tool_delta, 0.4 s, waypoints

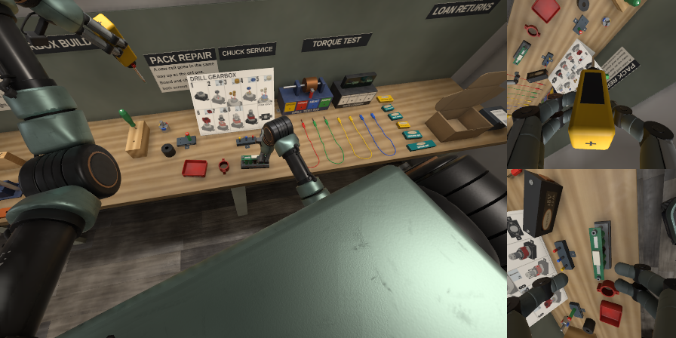R 33 652 464, -18 92 35, -1 35 -94, 58, tips 0 -38 136, 12 37 137, -12 37 137. L -338 234 488, 15 78 60, -74 -32 60, 36, tips 0 27 145, 12 -26 146, -12 -26 146. Base. Camera 819, 0 87 49, 100 0 0

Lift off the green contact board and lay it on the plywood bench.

R491507498499503495501t500500500i500500500m500500500 L500500499500500500485t500473490i500521493m500520494 B499500500
